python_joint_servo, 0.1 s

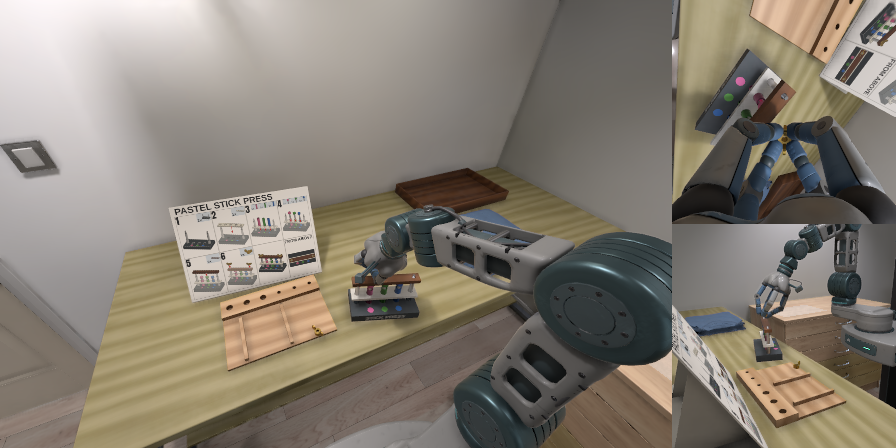R joints 76 -89 -8 128 9 29 23, 492 -126 177, 51 -3 -86, 82 -29 50, 13, tips 0 -15 158, 16 0 157, 0 17 158, -16 0 158. Torso joints 540. Base. Camera 22 136 725, 75 -24 -61, -31 -95 0
arm.servo_j([1.333, -1.549, -0.137, 2.241, 0.164, 0.514, 0.404])
arm.gripper.move(0.013)
arm.move_thumb(0.000, -0.015, 0.158)
arm.move_index(0.016, 0.000, 0.157)
arm.move_middle(0.000, 0.017, 0.158)
arm.move_ring(-0.016, 0.000, 0.158)
torso.move(0.540)
base.move(0.000, 0.000, 0.000)

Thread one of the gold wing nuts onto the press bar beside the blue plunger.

arm.servo_j([1.344, -1.462, -0.112, 2.163, 0.139, 0.655, 0.188])
arm.gripper.move(0.001)
arm.move_thumb(0.000, -0.007, 0.154)
arm.move_index(0.006, 0.000, 0.152)
arm.move_middle(0.000, 0.004, 0.152)
arm.move_ring(-0.004, 0.000, 0.152)
